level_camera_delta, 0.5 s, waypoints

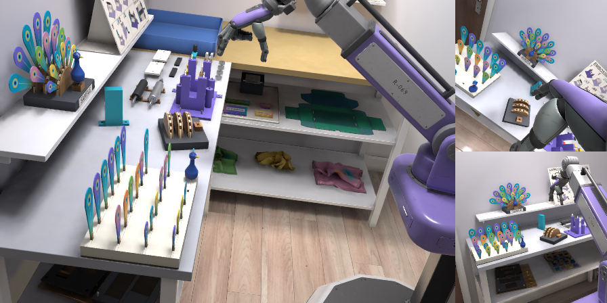R 82 422 1203, 0 100 0, -100 0 7, 93, tips 15 -9 122, 23 103 119, 6 105 123, -9 32 79, -19 33 73. Base. Camera 698, 5 51 86, 99 -11 0

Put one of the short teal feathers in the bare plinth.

R483506455500500500470t500520500i500484504m500480500r500500500l501500498 B500500500
